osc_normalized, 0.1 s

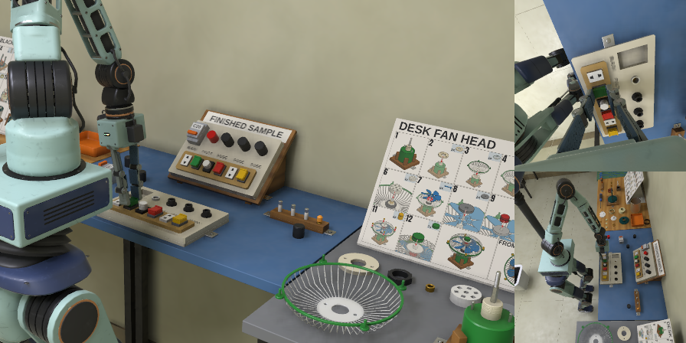R 328 64 63, 0 -14 -99, 100 0 0, 27. Base. Camera -805 -987 704, 79 50 -35, 54 -84 5

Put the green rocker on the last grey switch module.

[-0.001, -0.003, -0.003, 0.000, 0.000, 0.000, 0.99, 0.000, 0.000, 0.000]
